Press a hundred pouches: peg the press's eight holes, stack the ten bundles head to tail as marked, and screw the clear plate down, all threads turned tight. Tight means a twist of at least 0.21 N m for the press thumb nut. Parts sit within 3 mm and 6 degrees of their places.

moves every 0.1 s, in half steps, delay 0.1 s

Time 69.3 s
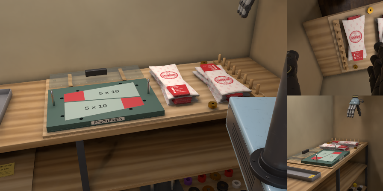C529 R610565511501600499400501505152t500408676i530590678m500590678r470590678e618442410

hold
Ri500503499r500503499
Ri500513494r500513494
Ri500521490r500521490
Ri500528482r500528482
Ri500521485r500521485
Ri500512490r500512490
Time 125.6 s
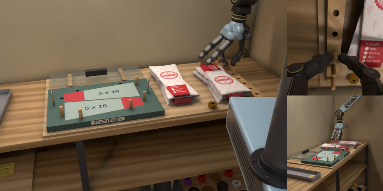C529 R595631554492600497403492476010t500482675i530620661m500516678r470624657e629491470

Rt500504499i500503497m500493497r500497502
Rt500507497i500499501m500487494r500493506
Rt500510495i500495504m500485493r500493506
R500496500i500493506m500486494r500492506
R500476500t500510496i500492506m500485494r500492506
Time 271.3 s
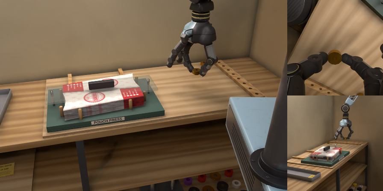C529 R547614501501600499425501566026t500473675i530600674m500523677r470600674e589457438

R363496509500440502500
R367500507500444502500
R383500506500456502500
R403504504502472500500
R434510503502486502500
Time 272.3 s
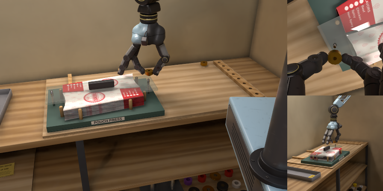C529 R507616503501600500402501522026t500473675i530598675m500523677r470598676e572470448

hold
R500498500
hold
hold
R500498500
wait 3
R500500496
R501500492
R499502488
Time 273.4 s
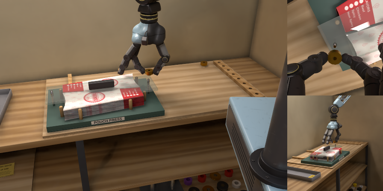C529 R507616503501600500403501522026t500473675i530598675m500523677r470598676e572469448

R499502488
R499504488
R499502490
R499502488
R499502490
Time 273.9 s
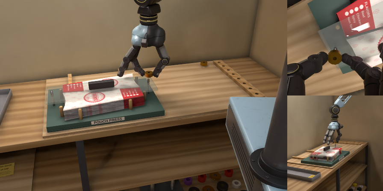C529 R507617500501600500402501522026t500473675i530598675m500523677r470598676e572469447

R500504494
R500506498
R500508500
R500508500
R500510500
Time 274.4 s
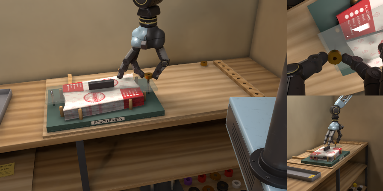C529 R507618499501600500403501522026t500473675i530598675m500523677r470598676e571469447

R502510500
R500510500
R500506500
hold
hold
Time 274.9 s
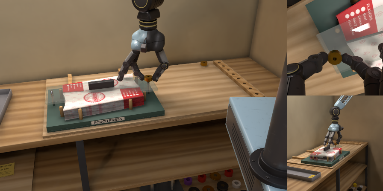C529 R507620499501600500403501522026t500474675i530598676m500523677r470598676e571470448

R502500500500542500500
R502500500498584500500
R500498500498608500500
R500500500500610498500
R502500500500610498500
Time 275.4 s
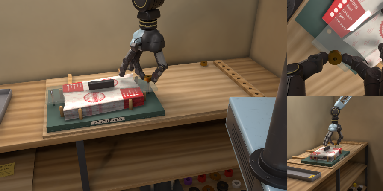C529 R507620499501600499422501563026t500474675i530598676m500523677r470598676e566469444

R500500500500610500500
R502500500500610500500
R502498500500608500500
R502500500500608498500
R502500500500608498500
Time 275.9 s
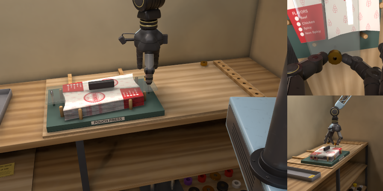C529 R507620499500600499507501600025t500474675i530598676m500522677r470598676e556468436

R502500500502610498500
R502500498502610500500
R502500498502608500500
R502500500500608500500
R500500500500608500500
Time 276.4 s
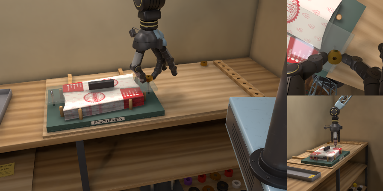C529 R507620499500600500585500552025t500473676i530598676m500522677r470598676e545468428

R500500500500610500500
R500500500500610500500
R500500500500610498500m500490497r500501499
R500500500500608498500t500504499m500495499
R500500500500606500500t500499500m500500501r500500501
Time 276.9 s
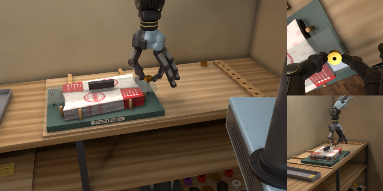C529 R507620499500600500592500460025t500473676i530598676m500522677r470598676e535471420

R502500500500594500500m500501500r500500501
R502500498500556500500r500499501
Rt500499500m500501499
R500500500500502500500t500498500m500502500r500499500
Rt500496500m500503500r500498500
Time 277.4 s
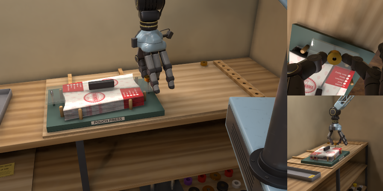C529 R507620499500600500551500414029t500472676i530598676m500524678r470595678e528475415

Rr500504497
Rt500498500i500510494m500503500r500519489
Ri500515491m500503500r500529482
Ri500520487r500523485
Ri500515489r500513491
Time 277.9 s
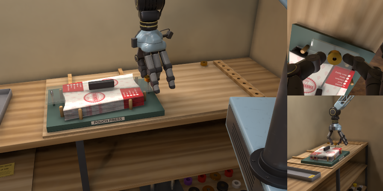C529 R507620499500600500551500414035t500468676i530605672m500527678r470603673e527475415

R502500500i500512490r500512490
Ri500508493
hold
Rr500505496
Rr500505496
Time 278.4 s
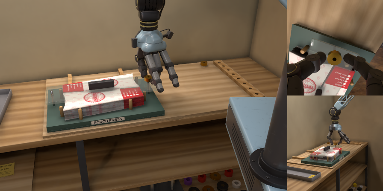C529 R507620499500600500551500414037t500468676i530623658m500529678r470620662e527475415

Ri500501499r500505496
R500500500500470500500
R500500500500428500500
R500498500500400500500
R500498500500392500500
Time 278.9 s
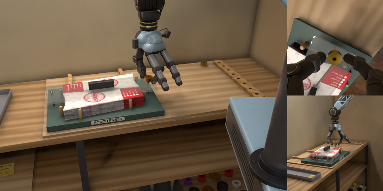C529 R507621499501600500569499427037t500468676i530624657m500529678r470624657e530474417

R500500500500390500500
R500500502500390500500
R502498500500392500500
R500498498500392502500
R500500500500392502500
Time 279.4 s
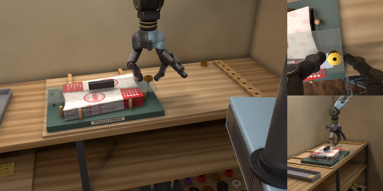C529 R507621499501600500599499514037t500468676i530625657m500529678r470625657e540470425

R502500502500392500500
R500500500500392500500
R500498500500390500500
R500500500500390500500
R500500500498392500500
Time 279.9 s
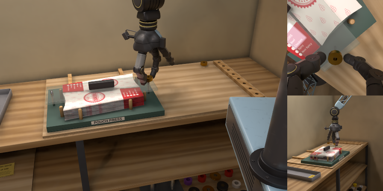C529 R507621499501600500546499589037t500468676i530625657m500529678r470625657e551468432

R500500500498392500500
R500500500498392502500
R500500500500392502500
R500500498500392500500
R500500498500390500500t500503500m500498500
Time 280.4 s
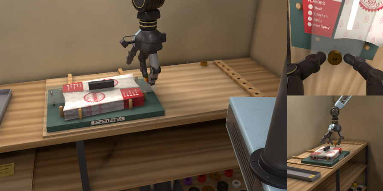C529 R507621499501600500454501589037t500468676i530625657m500529678r470625657e561468441

R500500498498390500500t500505500m500496500
R502500500498398500500
R500498500500434500500t500505500m500496500
R500498500500480502500t500502500i500500501m500498500r500499501
R500500500500540502500t500504499i500497503m500494499r500496503
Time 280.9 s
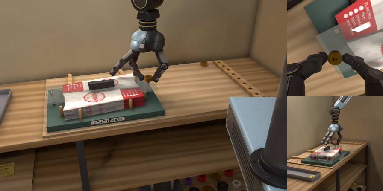C529 R507621499501600500403501524029t500473676i530625657m500525678r470625657e570470448

R500500500500584500500t500507498i500493506m500490497r500493506
R500500500500606500500t500508497i500493506m500488496r500493506
R500500500500610500500t500509497i500492506m500487496r500492506
R502500500500610500500i500492506r500492506
R500500500500610498500i500492506r500492506
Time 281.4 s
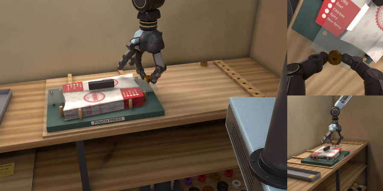C529 R507621499500600499436501577025t500474676i530618663m500523677r470618663e564469442

R500498500500610500500i500492505r500492505
R502498500500610500500i500492505r500492505
R502500500500608500500i500492505r500492505
R502500500500608498500i500492505r500492505
R502498498500608500500i500492505r500492504
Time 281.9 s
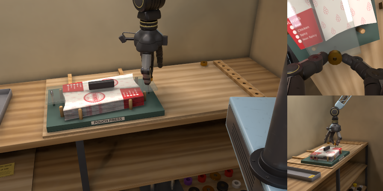C529 R507621499500600499526501596025t500474676i530606671m500523677r470606671e553468435

R502500498500610500500
R502500498500610500500
R500500498500608498500r500497501
R502500498500608498500
R500500498500608500500
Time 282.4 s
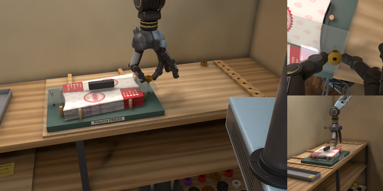C529 R507621499500600500594500535025t500474676i530598675m500523677r470597675e543469427

R500498498500610500500
R500500498500610500500m500489497r500499501
R500500498500608498500t500504499m500495499
R500498498500606498500t500499500m500500501r500501500
R500500498500592500500m500501500r500500499
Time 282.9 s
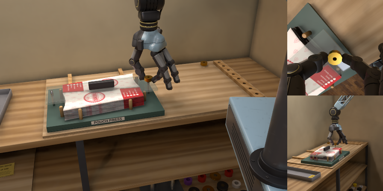C529 R507621499500600500583499444026t500474676i530598675m500523678r470595676e532473418

R500500500500556500500
Rt500499500m500501499
Rm500501499r500501500
Rt500497499m500503499
hold
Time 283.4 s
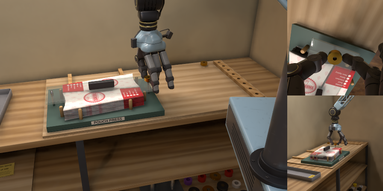C529 R507621499501600500551499414030t500471676i530598675m500525678r470595675e527475415

Rm500502500
Rt500499500i500511494r500512494
R502500498500472500500i500518488m500501501r500518489
R502500498500432500500i500519487r500522486
R502500500500404500500i500515488r500516489
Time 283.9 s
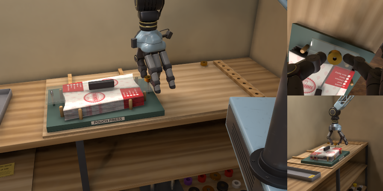C529 R507621499501600500556499417035t500469675i530606671m500528677r470605671e527475415

R502498502500394500500i500511491m500501500r500511491
R500498500500392500500i500507494r500507494
R500498502500390502500
R502498500500390502500i500502498
R502500502500390500500
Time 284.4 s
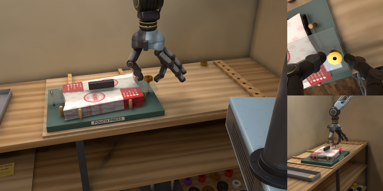C529 R507621499501600500600499493037t500469675i530623658m500529678r470623658e538471423

R500500500500392500500
R498500500500392500500i500501500
R500500500498392502500
R500500500498392500500
R500500502500392500500
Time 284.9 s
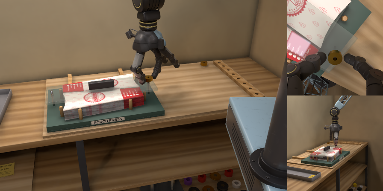C529 R507621499501600500563500577037t500469675i530626656m500529678r470624657e548468431

R500500500500390500500
R502498500500392502500
R502498500498392502500
R500500498500392500500
R498500498500390500500
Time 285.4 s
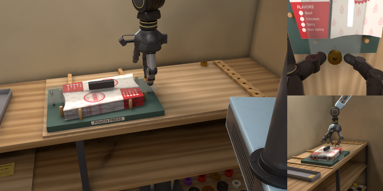C529 R507621499501600500474500597037t500469675i530625657m500529678r470624657e559468439

R500500498500392500500t500501500m500498500
R502500500498392500500t500504500m500495500
R502500500498396500500
R500500500500430500500m500495500
R500498500500474500500t500504501
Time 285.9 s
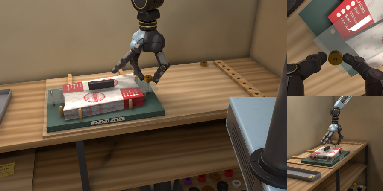C529 R507621499501600499406501535031t500471675i530625657m500526678r470624657e569470447

R500500500500534500500t500501500m500497499
R500500500500578500500t500503499i500497502m500492497r500496504
R500500500500604500500t500507497i500493506m500487495r500493506
R500498500500610500500i500492507
R502500500500612500500t500507498i500492506m500488497r500492506
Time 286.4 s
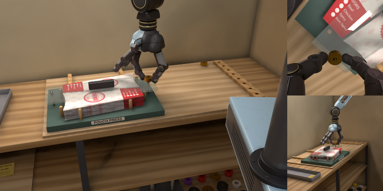C529 R507621499501600499421501562026t500474675i530622659m500523677r470622660e565469444

R502498500500610500500i500492506r500492506
R502498500500608500500t500507498i500492506r500492506
R504500500500608500500i500492505r500492505
R504500498500610500500i500492505r500492505
R502500498500610498500r500492505
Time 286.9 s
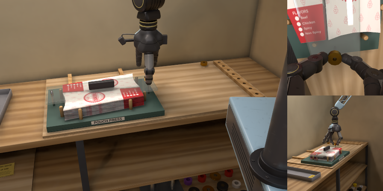C529 R507621499500600499505501600025t500474675i530610668m500522678r470610669e555468436

R502500498500608498500i500493504r500492505
R502500498500608498500
R502500496500608500500
R502500496500610500500i500496502
R502500496500610500500
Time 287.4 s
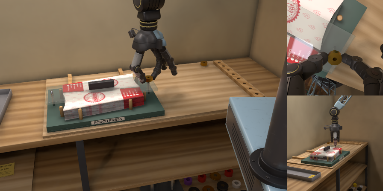C529 R507621499500600499584500554025t500474675i530601674m500522678r470600675e545469428

R502500496500610498500
R500500496500608498500
R500500496500608500500i500498501
R500500496500608500500t500504499i500499500m500495498
R500500498500606500500t500501500i500501500m500499500
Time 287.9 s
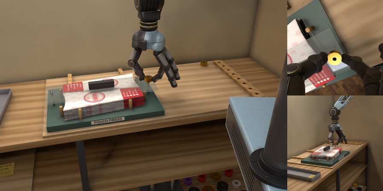C529 R507621499500600500592500462025t500474675i530598675m500522678r470600675e534472420

R498500498500596498500t500499500i500501499m500501500
R498500498500560498500m500501500
Rt500499500m500501500
R502500500500502500500t500499500m500501500
Rt500497500m500503500
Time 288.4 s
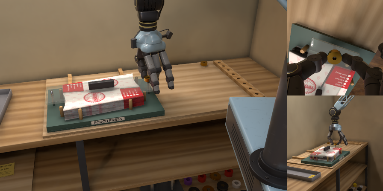C529 R507621499501600500551500414028t500472676i530598675m500524678r470600675e526475414

Rt500496500
hold
Rt500499500i500512494m500503500r500512492
R500500500500474500500i500516490r500518488
R500500500500436500500i500516490r500519487
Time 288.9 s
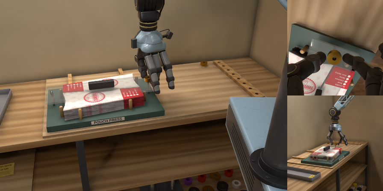C529 R507621499501600500551499414035t500468676i530600674m500527678r470601674e527475414

R502498502500406502500i500514490r500515489
R502498502500394502500i500512491m500501500r500509493
R502498502500392500500i500508493r500506495
R500500500500390500500i500504496
R500500500500390500500i500502498
